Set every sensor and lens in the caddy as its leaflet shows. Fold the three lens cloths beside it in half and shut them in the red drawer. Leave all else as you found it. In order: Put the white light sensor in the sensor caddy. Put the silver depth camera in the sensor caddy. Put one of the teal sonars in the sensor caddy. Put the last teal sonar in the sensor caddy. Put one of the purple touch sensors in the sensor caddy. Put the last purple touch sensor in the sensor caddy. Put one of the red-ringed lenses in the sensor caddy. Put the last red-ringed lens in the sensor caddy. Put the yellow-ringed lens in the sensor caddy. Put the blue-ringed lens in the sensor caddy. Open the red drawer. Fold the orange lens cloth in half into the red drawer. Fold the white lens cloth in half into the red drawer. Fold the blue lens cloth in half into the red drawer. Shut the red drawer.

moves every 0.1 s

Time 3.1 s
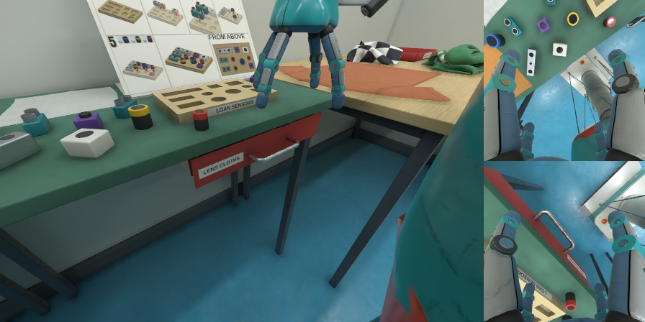C536 R519518327500600500428500430126t500427623i572500623m500572623r428500623e589470343 L450474298500600499571500571126t500573623i573500623m500427623r427500623e415433237 E455536

R500499499 L501499499
E508490
E527465
R501498500 L500498500 E550435
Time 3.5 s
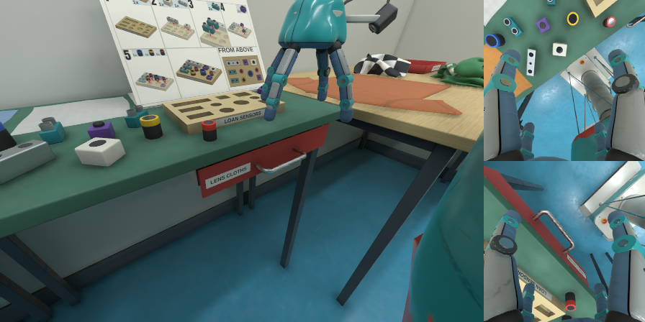C531 R525520325500600500424500435126t500427623i572500623m500572623r428500623e596472337 L455476301500600499575500566126t500573623i573500623m500427623r427500623e416435241 E459531

E565413
E566413
E550434
hold
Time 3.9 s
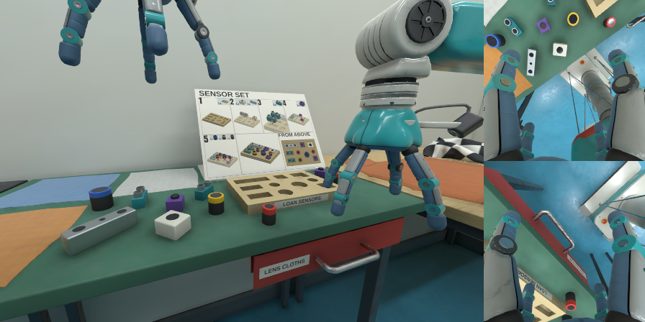C512 R549528314500600500410500456126t500427623i572500623m500572623r428500623e621480308 L475484308500600499589500545126t500573623i573500623m500427623r427500623e422443261 E474512

hold
hold
hold
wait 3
R500497499 L500497499
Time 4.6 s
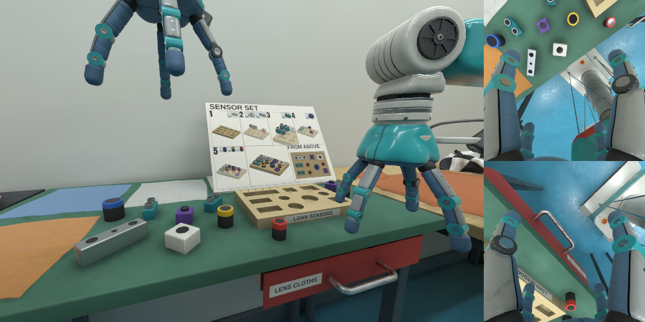C510 R551528313500600500409500458126t500427623i572500623m500572623r428500623e623480305 L477485309500600499590500543126t500573623i573500623m500427623r427500623e423444263 E475510

R500493499e500495499 L501493499e500496500
R500488499e500489499 L501487499e501490499
R501484499e500484499 L501483498e501485498
R501479499e500482499 L500480499e501482498
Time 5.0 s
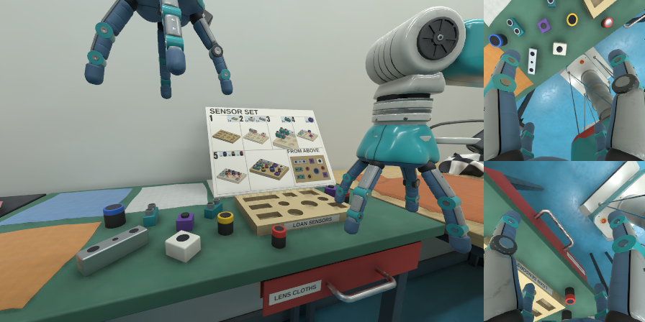C510 R551529313500600500409500458126t500427623i572500623m500572623r428500623e622480304 L477484309500600500590500543126t500573623i573500623m500427623r427500623e423443263 E475510

R500474500e500478499 L500474499e502478498
R500471499e500476499 L500470499e503476497
R500474499e500477499 L500474499e502478498
R500476500e500479499 L500476499e502479498
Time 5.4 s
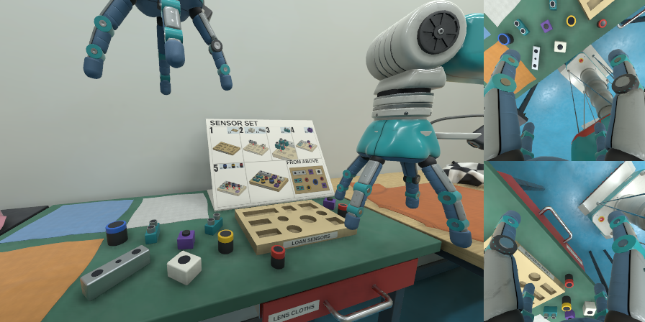C510 R551527313500600500409500458126t500427623i572500623m500572623r428500623e622480304 L477483309500600499590500543126t500573623i573500623m500427623r427500623e424444262 E475510

R500479500e500481499 L500479500e501481498
R500478500e500481499 L500479500e501481499
R500478499e500480499 L501478499e501480499
R500477499e500479499 L501477499e501478498
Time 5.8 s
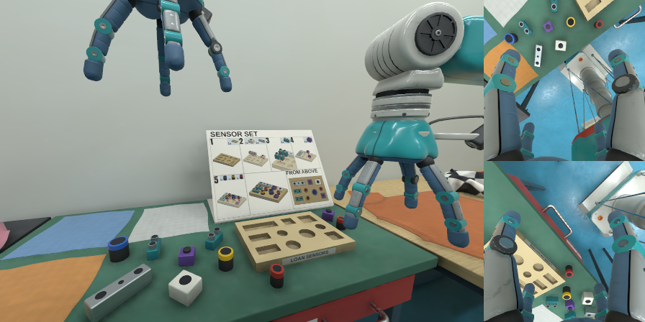C510 R551527313500600500409500458126t500427623i572500623m500572623r428500623e622481304 L477483309500600499590500543126t500573623i573500623m500427623r427500623e425445261 E475510

R501477499e501479499 L500477499e501478498
R501479499e501481499 L500479499e501481499
R500481499e500482499 L500481500e501483500
R500478500e500480499 L501478500e501480499
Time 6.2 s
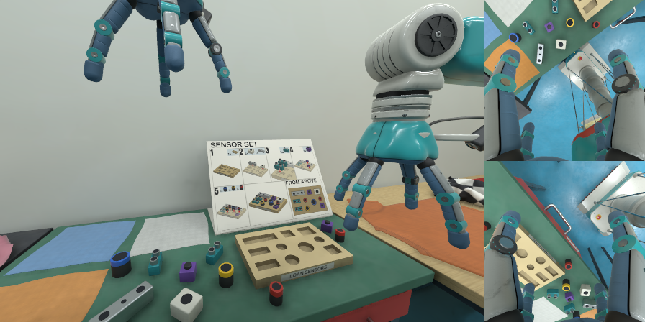C510 R551528313500600500409500458126t500427623i572500623m500572623r428500623e622480304 L476484309500600499590500543126t500573623i573500623m500427623r427500623e426444261 E475510

R500477500e500479499 L501477499e501478499
R500477499e500479499 L500477499e500479499
R500477499e500478499 L500477499e500479499
R500478499e500479499 L500478499e500480499
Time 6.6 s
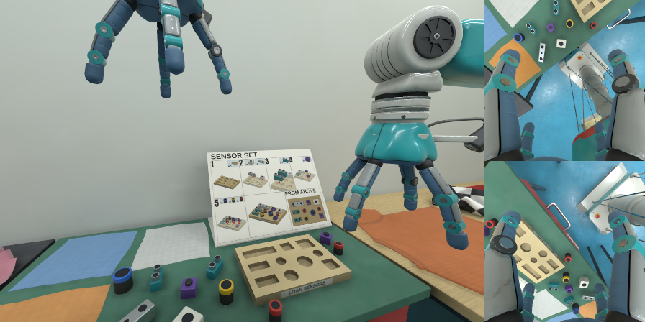C510 R551528313500600500409500458126t500427623i572500623m500572623r428500623e622482304 L476484309500600499590500543126t500573623i573500623m500427623r427500623e426445260 E475510

R500479499e500481499 L500479499e500481500
R500478499e500480499 L500478500e501480500
R500479500e500480499 L500479500e500480500
R500483500e500481499 L501483499e499482501
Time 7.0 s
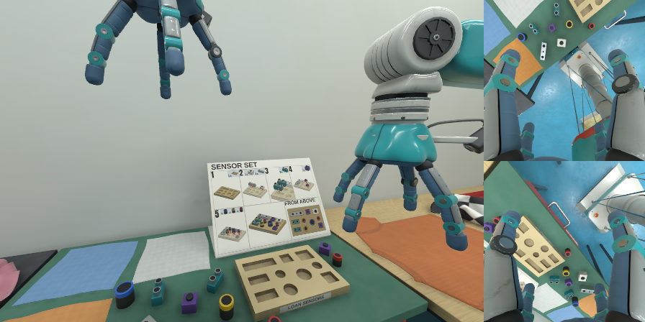C510 R551529314500600500409500458126t500427623i572500623m500572623r428500623e622482304 L476485310500600499590500543126t500573623i573500623m500427623r427500623e426446260 E475510

R501489499e501487499 L501488499e499488501
R501494499e501494499
hold
hold
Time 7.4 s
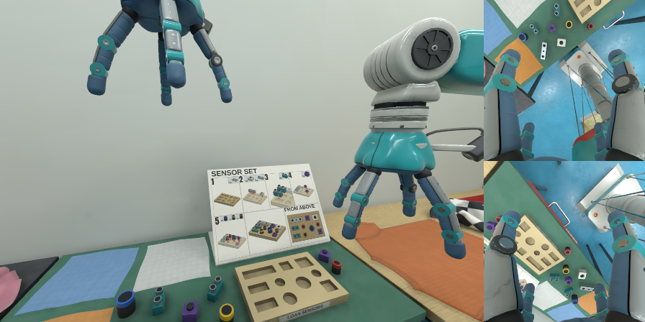C510 R551531314500600500409500458126t500427623i572500623m500572623r428500623e622484303 L477487310500600499590500543126t500573623i573500623m500427623r427500623e426447261 E475510

hold
hold
E501504
E507524
L500498499 E517555
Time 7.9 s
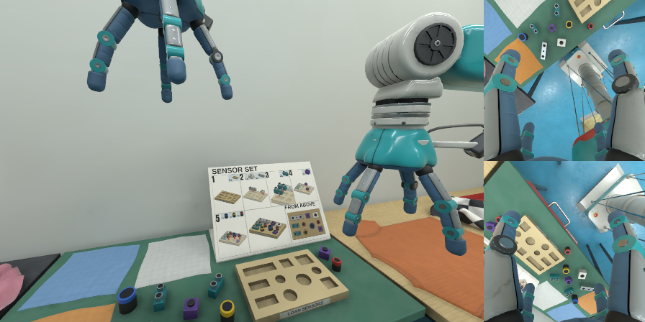C511 R551530313500600500409500459126t500427623i572500623m500572623r428500623e623483302 L477486310500600499591500542126t500573623i573500623m500427623r427500623e426447261 E475511

E527586
E532603
E531598
E523573
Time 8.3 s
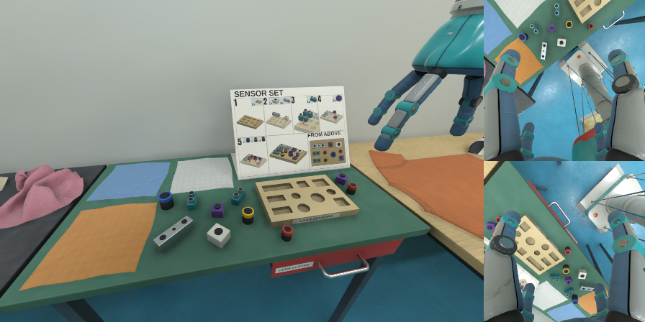C534 R561521308500600500405500470126t500427623i572500623m500572623r428500623e631474288 L487477313500600499595500531126t500573623i573500623m500427623r427500623e431438271 E482534

hold
hold
hold
hold
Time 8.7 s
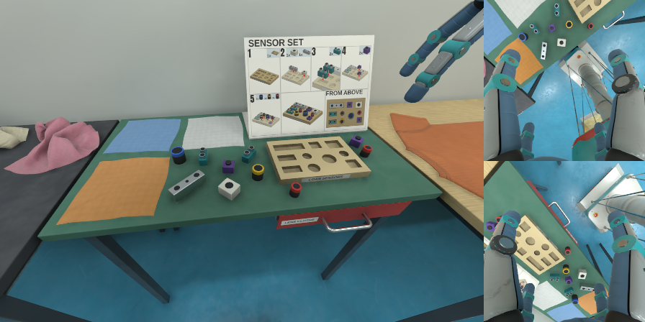C542 R565518306500600500403500475126t500427623i572500623m500572623r428500623e633471284 L491474315500600499596500527126t500573623i573500623m500427623r427500623e433435276 E485542

hold
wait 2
B504500505
B515500518
R499499501 B530501538
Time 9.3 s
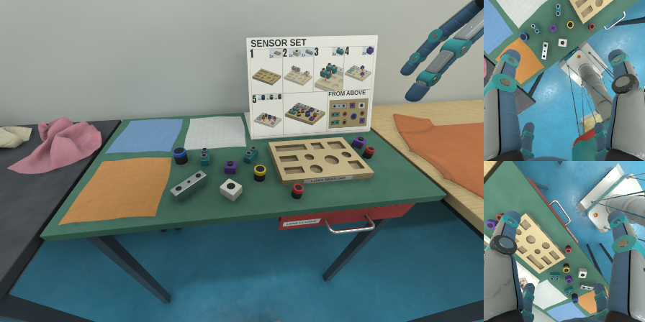C542 R565518306500600500403500475126t500427623i572500623m500572623r428500623e632471287 L491474315500600500596500527126t500573623i573500623m500427623r427500623e431435277 E485542

R497500504 B540502552
L496501504 B544501557
B541502554
B532504537
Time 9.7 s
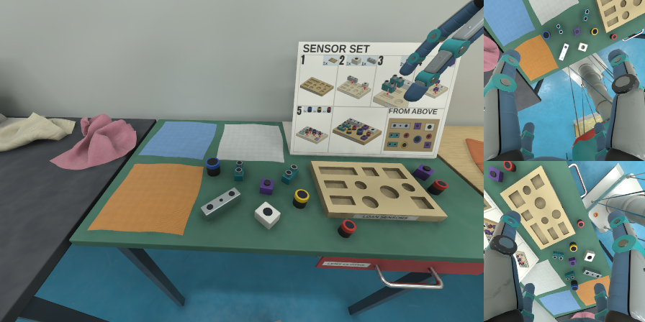C542 R565518306500600500403500475126t500427623i572500623m500572623r428500623e633471284 L491474315500600499596500527126t500573623i573500623m500427623r427500623e432435276 E485542

B517505511
L502497496
hold
R502498496
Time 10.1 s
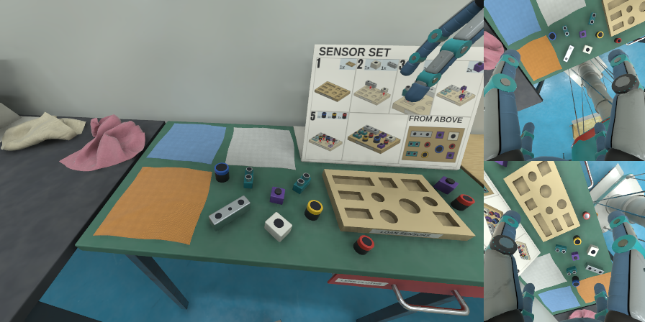C542 R565518306500600500403500475126t500427623i572500623m500572623r428500623e633471285 L492474315500600500596500527126t500573623i573500623m500427623r427500623e432435277 E485542

hold
hold
hold
hold
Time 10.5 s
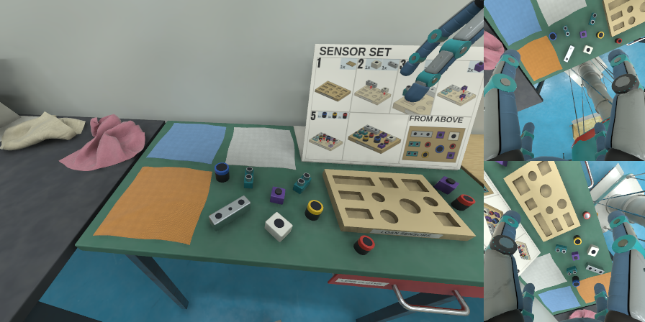C542 R565518306500600500403500475126t500427623i572500623m500572623r428500623e633471284 L491474315500600499596500527126t500573623i573500623m500427623r427500623e433435276 E485542

hold
hold
B500500500
E487501
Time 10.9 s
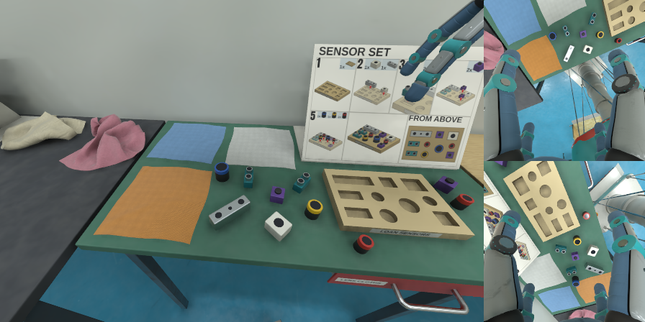C542 R565518306500600500403500475126t500427623i572500623m500572623r428500623e634471283 L491474315500600499596500527126t500573623i573500623m500427623r427500623e433435276 E485542

E461503
E430506
E410507
E410507
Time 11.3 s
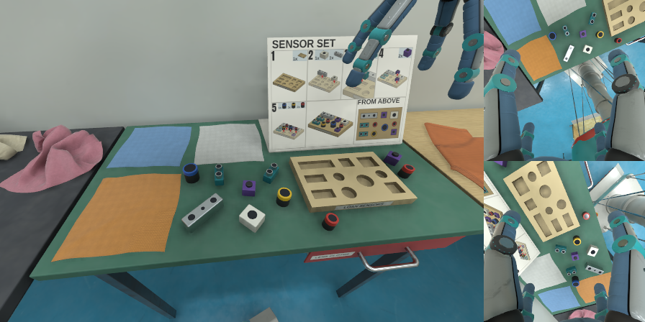C543 R545518320500600500412500453126t500427623i572500623m500572623r428500623e617471314 L471474311500600499587500548126t500573623i573500623m500427623r427500623e424434259 E472543

E432505
hold
hold
hold
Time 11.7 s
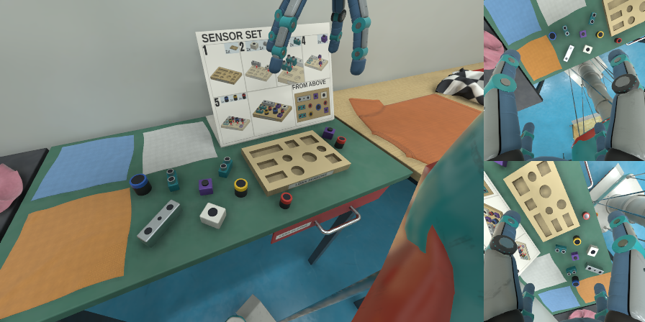C544 R523517328500600500425500434126t500427623i572500623m500572623r428500623e595470339 L454473303500600499574500567126t500573623i573500623m500427623r427500623e419434241 E458544

hold
hold
hold
R500499499t500501500i499500500m500499500r501500500 L500499499
R498502498500502500500t500509500i491500500m500491500r509500500 L495500496
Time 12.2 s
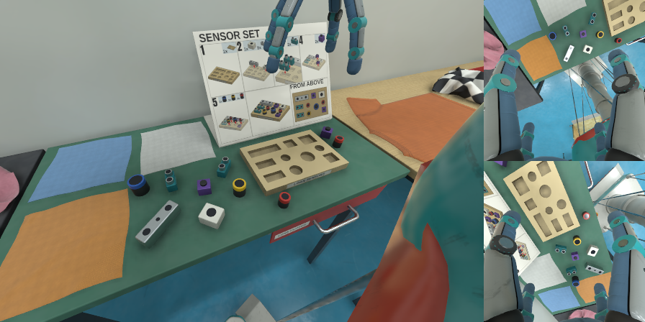C544 R523517328500600500425500433126t500428623i572500623m500572623r428500623e594470339 L453473302500600499574500568126t500573623i573500623m500427623r427500623e419434241 E458544

R495505495500505500500t500512500i488500500m500488500r512500500 L489501492500501500500
R489510492500510500500t500511499i489500499m500489499r511500499 L479504486500502500500
R485515489500513500500t500508499i490500499m500490499r510500499 L470506480500503500500
R483518488500515500500t500506500i489500500m500489500r511500500 L465507477500503500500
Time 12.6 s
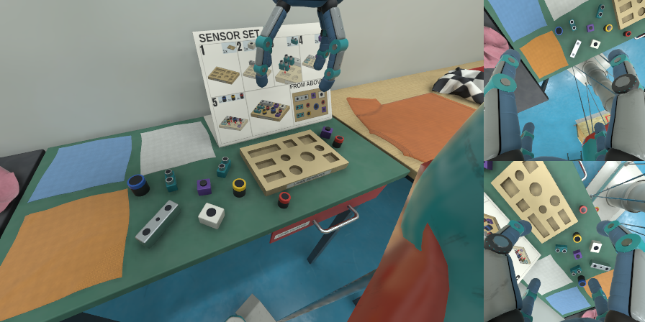C544 R518522325501600500417500444103t500442623i558500623m500558623r442500623e588476341 L444475297500600500575500566126t500573623i573500623m500427623r427500623e410435235 E458544

R482520487500517501500t500505500i488500500m500488500r512500500 L464507476500503500500
R482520486500517501500t500505500i488500500m500488500r512500500 L464508476500504500500
R482520486500516500500t500506500i488500500m500488500r512500500 L464509476500504500500
R482519487500516500500t500508500i488500500m500488500r512500500 L464511476500503500500
